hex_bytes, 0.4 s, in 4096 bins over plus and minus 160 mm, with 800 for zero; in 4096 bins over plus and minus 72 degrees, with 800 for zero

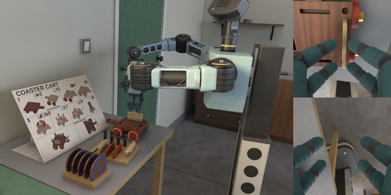R -70 375 1419, -1 100 1, 56 0 83, 47, tips 19 -32 131, 19 32 131, -19 31 131, -19 -31 131. L -37 412 1181, 0 100 -2, 31 2 95, 13, tips 18 15 131, 19 -15 131, -19 -14 131, -19 15 131. Base. Camera 533, 2 28 96, 100 -5 0

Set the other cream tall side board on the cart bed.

80080080080080080094A8008008008008008008008008008008008008505A97B17F37F7677E0E800800800800800800800800800800800800800800800
